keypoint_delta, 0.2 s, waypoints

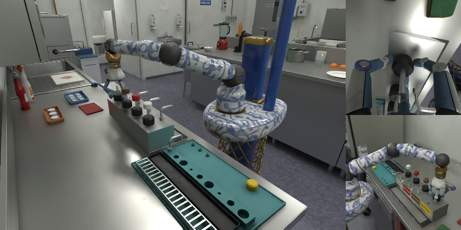R -294 402 1085, 0 100 -1, 97 1 26, 50, tips 0 -34 146, 21 21 145, -28 22 146. Base. Camera 1429, 0 43 90, 100 1 0

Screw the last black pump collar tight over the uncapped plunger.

R500500500496500499504500501t500499500i500500500m500499500
